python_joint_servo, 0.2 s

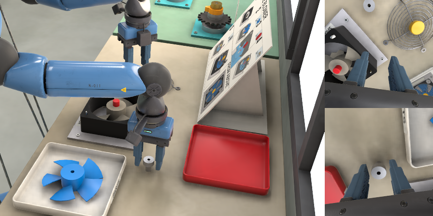R joints -2 3 88 0 -90 -74, 453 -201 29, 0 0 -100, -97 23 0, 40. L joints -21 0 108 0 -107 -40, 410 90 122, 1 0 -100, 87 49 1, 39. Torso joints 803. Base. Camera 435 -988 746, 4 81 -58, 100 -1 6
right.servo_j([-0.042, 0.049, 1.532, -0.004, -1.578, -1.296])
right.gripper.move(0.040)
left.servo_j([-0.367, 0.002, 1.877, -0.008, -1.871, -0.698])
left.gripper.move(0.039)
torso.move(0.803)
base.move(0.000, 0.000, 0.000)

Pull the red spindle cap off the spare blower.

left.servo_j([-0.530, 0.011, 1.859, 0.000, -1.873, -0.524])
